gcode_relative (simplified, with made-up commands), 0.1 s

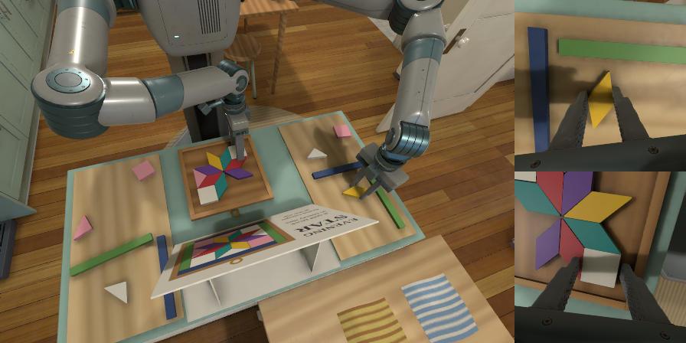R 439 38 29, 16 0 -99, -99 0 -16, 62. L 693 365 24, 0 0 -100, 98 21 0, 36. Base. Camera 903 -82 701, -47 20 -86, 31 95 5

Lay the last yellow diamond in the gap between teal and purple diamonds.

T1 G91 G1 X-0.7 Y0.2 Z5.1 A0.0 B1.0 C0.0 S62.0
T2 G91 G1 X-0.1 Y0.0 Z5.1 A0.0 B0.0 C0.0 S26.3
